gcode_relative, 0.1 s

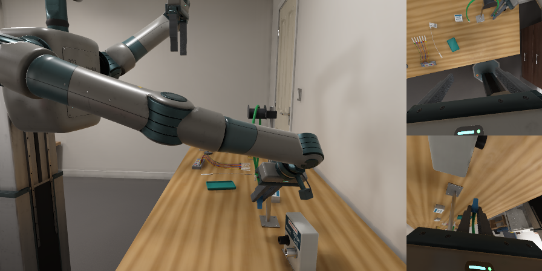R 692 -6 127, -39 57 -72, -89 -44 14, 17. L 398 196 591, 0 0 -100, 0 -100 0, 128. Camera 658 -856 474, -16 97 -18, 99 16 0

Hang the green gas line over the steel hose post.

T1 G91 G1 X0.0 Y0.0 Z0.0 A0.0 B0.0 C0.0 S0.0
